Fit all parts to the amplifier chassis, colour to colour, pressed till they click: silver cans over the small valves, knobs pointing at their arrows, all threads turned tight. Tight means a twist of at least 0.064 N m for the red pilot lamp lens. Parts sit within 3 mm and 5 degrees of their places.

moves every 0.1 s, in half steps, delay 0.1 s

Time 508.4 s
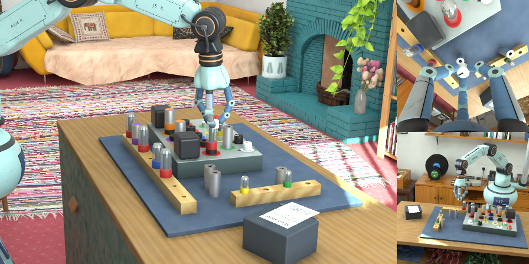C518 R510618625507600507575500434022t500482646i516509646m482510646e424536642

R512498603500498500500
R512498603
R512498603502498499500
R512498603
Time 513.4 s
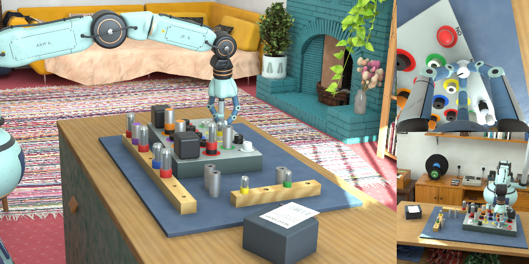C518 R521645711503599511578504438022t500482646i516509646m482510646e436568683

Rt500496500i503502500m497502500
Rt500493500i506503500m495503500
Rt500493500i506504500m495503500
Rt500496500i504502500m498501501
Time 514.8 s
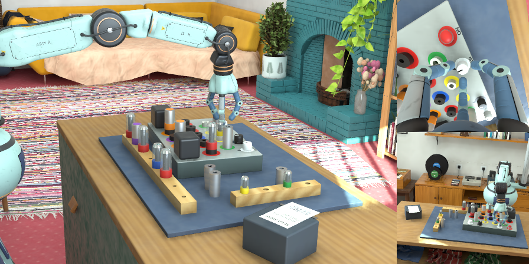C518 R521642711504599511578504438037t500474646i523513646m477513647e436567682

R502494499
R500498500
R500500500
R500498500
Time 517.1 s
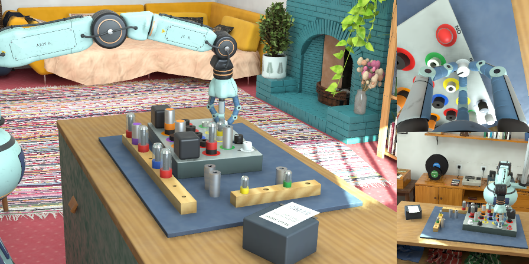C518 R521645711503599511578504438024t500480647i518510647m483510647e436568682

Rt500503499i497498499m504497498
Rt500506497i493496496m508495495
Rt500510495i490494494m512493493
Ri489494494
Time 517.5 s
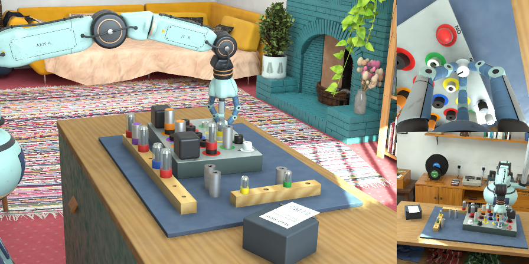C518 R521645711503599511578504438022t500481647i517509646m484509647e436568682

R500500500500504500500t500509496
R500500500500508500500m510494495
R500500500500508500500
hold
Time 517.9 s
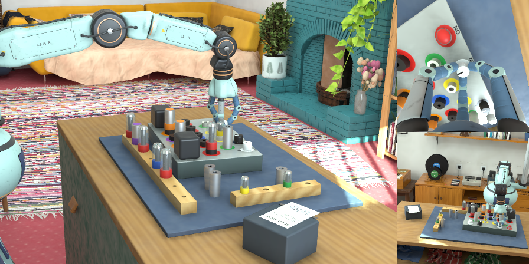C518 R521645711504599511576504435021t500481646i517509646m485509646e436567682

hold
Rt500507497i492496496m508495496
Rt500502499i497499499m503498499
Rt500499500i501500500m499501500
Rt500497500i503501500m497502500
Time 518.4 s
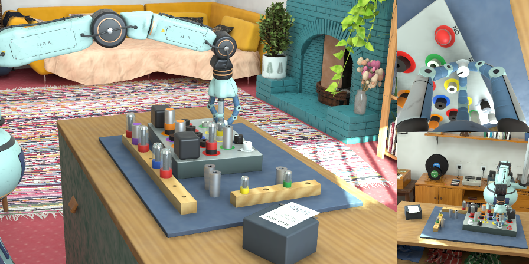C518 R521645711504599511575504434023t500480646i517510646m484509647e436567682

Rt500495500i504502500m496502500
Rt500494500i505503500m494503500
Rt500496500i503502500
Rm497502500
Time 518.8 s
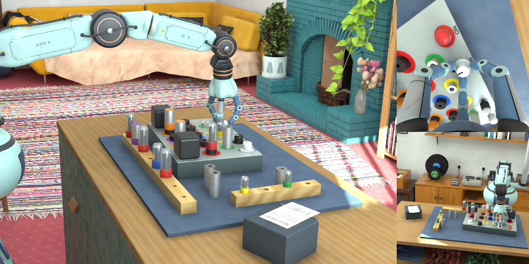C518 R521645711504599511575504434034t500474646i522512646m479512647e436567682

Ri500501500
hold
R500498500
R500494500
R500490500
R501486502498500501500
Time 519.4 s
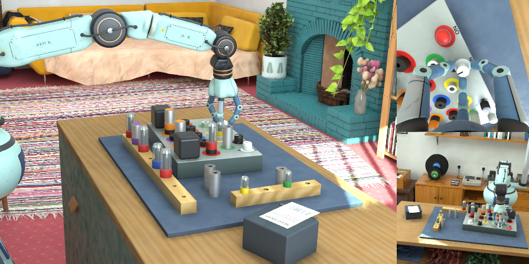C518 R521645711504599511575504434036t500474646i522513646m477513647e436567682

R501484502497500502500
R500484500494500502500
R500486500
R498492501497500502500
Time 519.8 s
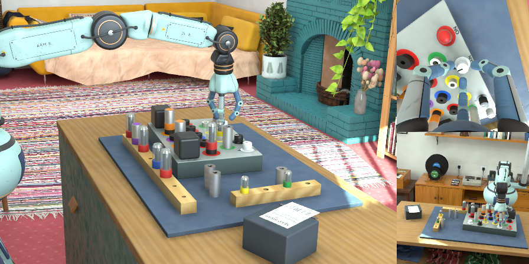C518 R521641711503600508575503434036t500474646i522513646m477513647e436569683

R498496501
hold
hold
R500500500
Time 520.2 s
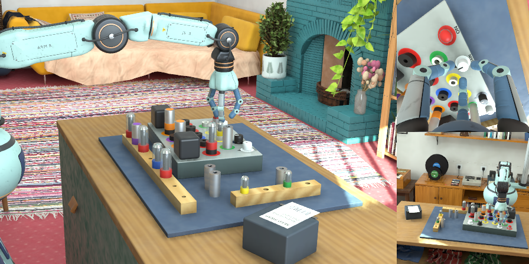C518 R521640711502600507575503434036t500474646i522513646m477513647e436571684

hold
hold
Rt500504500i496498500m505497500
hold
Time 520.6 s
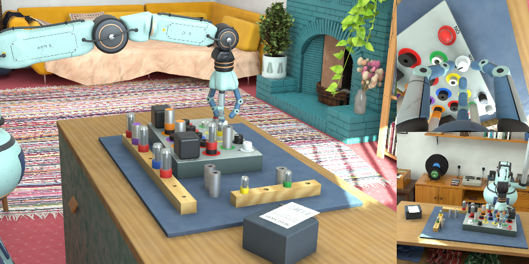C518 R521640711502600507575503434036t500474646i522513646m477513647e436571684

Rt500504500i496498500m505497500
Rt500504500i496498500m505497499
Rt500504500i496498500m505497499
Rt500504500i496497500m504497500
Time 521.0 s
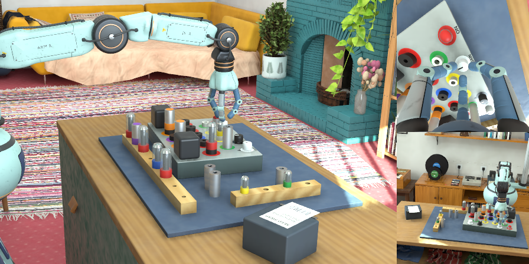C518 R521640711502600507575503434024t500479646i517510646m483510646e436571684

Rt500504500i496497500m504498500
Rt500504500i496497500m504498500
Rt500504500i496498500m504498500
Rt500504500i496498500m504498500
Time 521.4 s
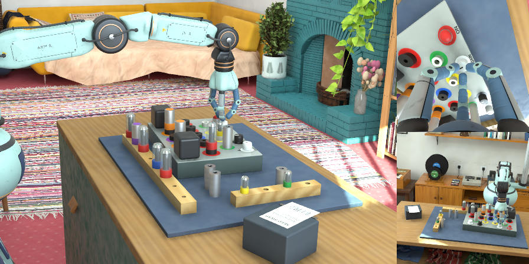C518 R521640711502600507575503434013t500485646i513507647m488507646e436571684

Rt500504500i496498500m504498500
Rt500504500i496497500m504498500
Rt500504500i496497500m504497500
Rt500504500i495497500m504497500
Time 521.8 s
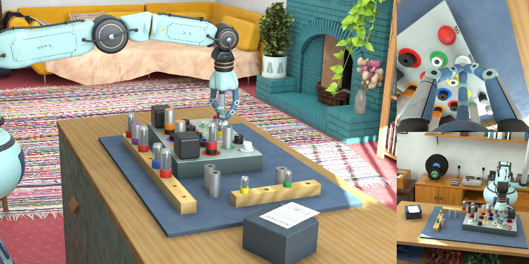C518 R521640711502600507575503434004t500489646i509505647m492505647e436571684

Rt500504501
Rt500505500
Rt500504498i494497497m506497497
Rt500505497i492496496m508496496
R501502502
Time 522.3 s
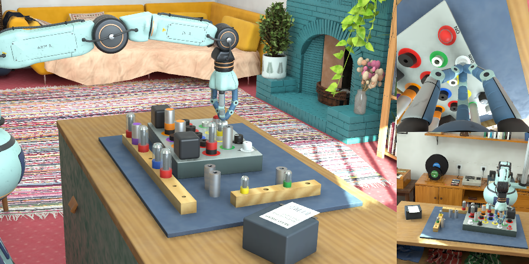C518 R521640711502600507575503434000t500492648i507504648m493504648e436571684

hold
R500502500
hold
Rm507496496
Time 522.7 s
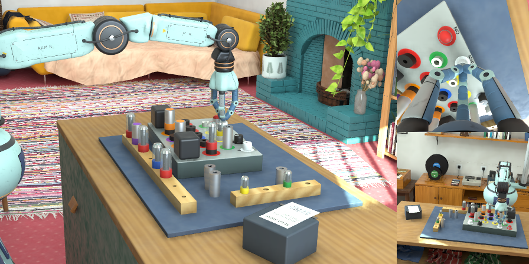C518 R521640711502600507575503434000t500492647i506504648m494504648e437572684

hold
R500504500
R500506500i493496496
R500510500
R500510500m506496496
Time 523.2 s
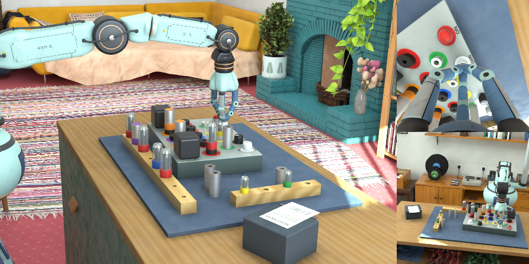C518 R521641711502600507575503434000t500492647i506504648m494503648e437572684

R500514500
R500518500i494496496
R500522500
R500526500t500517490i479488484m521488485
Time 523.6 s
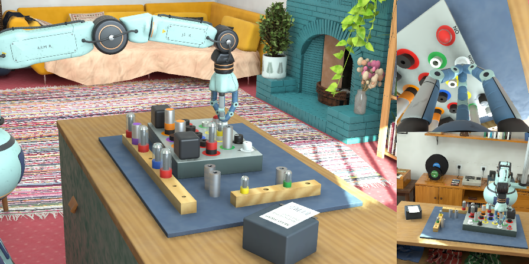C518 R522642711502600507575503434000t500492647i506503647m494503647e437572684

R501528502t500529479i465480467m534481467
R501532502t500534472i460477455m540477455
R500536500i460477456m540478456
R500540500498500501500t500533474
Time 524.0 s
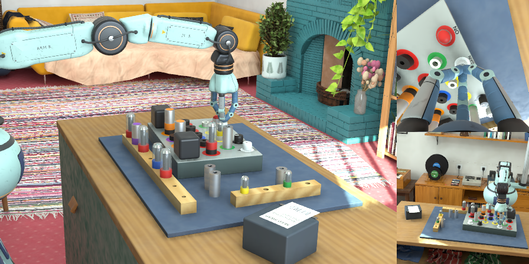C518 R522642711503600507575503434000t500494646i505502646m495502646e437573684

R500544500m539478457
R500550500
R506504501500500500500
hold
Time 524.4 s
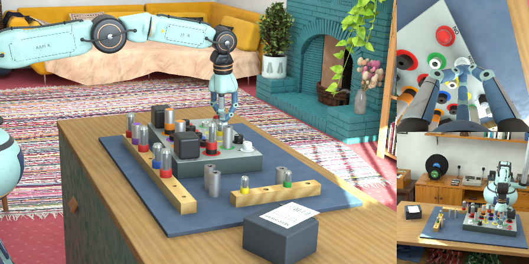C518 R522642711504600507575502434000t500494645i505502646m495502645e436571684

R506506501500500500500
hold
Ri460478456
hold
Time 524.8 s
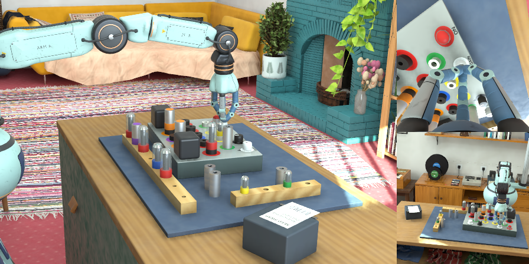C518 R522642711504600507575502434000t500494646i505502646m495502646e436572684

hold
R501496502
R501486502
R500484500
hold
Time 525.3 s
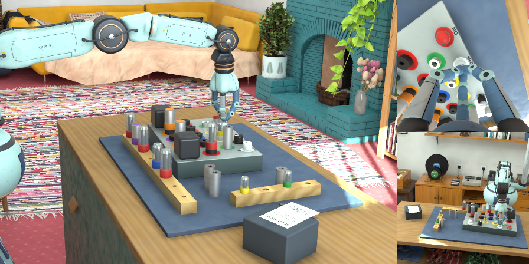C518 R522641711504600507575502434000t500494645i505503646m495503646e436571684

hold
hold
R500488500t500530476i462478459m537478460
R500476500t500515488i478487479m522487480
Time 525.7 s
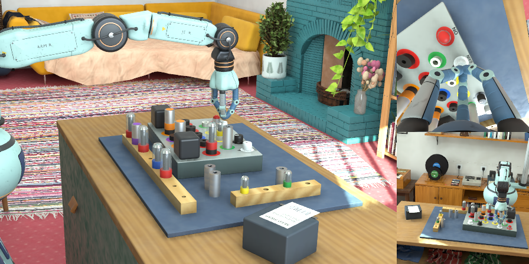C518 R522640711504600507575502434000t500494645i505503646m495503646e436570684

R496472498t500491498i505502496m495502496
R493478498t500479501i519511501m480511501
R494486499t500480502i519511502
Rt500487502
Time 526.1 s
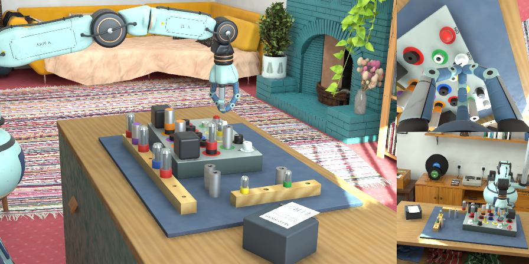C518 R522634711504600507575502434008t500485644i510504644m490505643e435566683

Ri506504501
Rm498501500
Ri500501500m500501500
Rt500501500 B500497500
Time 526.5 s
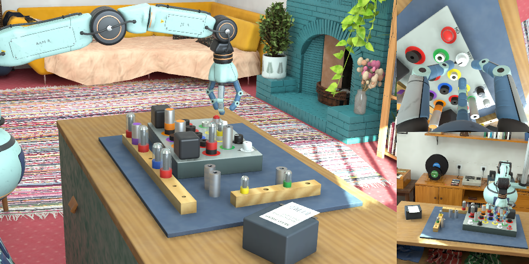C518 R521634711504600507575502434039t500472646i524513647m476513647e435565683

Rm501500500 B500493500
Ri499500500m501500500 B499487500
B499482501
B499477501
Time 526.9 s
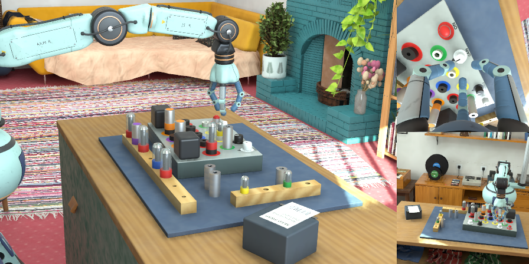C518 R523634708504600507575502434038t500473646i524513647m477513647e436565681

B499474501
B498470501
B498468501
B498466500
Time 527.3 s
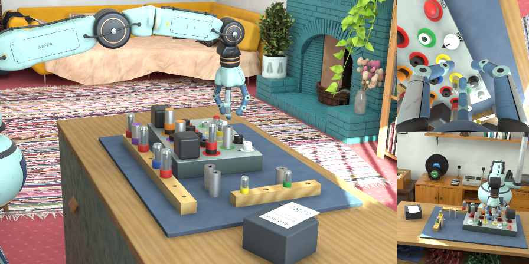C518 R526634696504600507575502434037t500473646i523513647m477513647e440565670

B498464500
B498464501
B498465501
B498466501
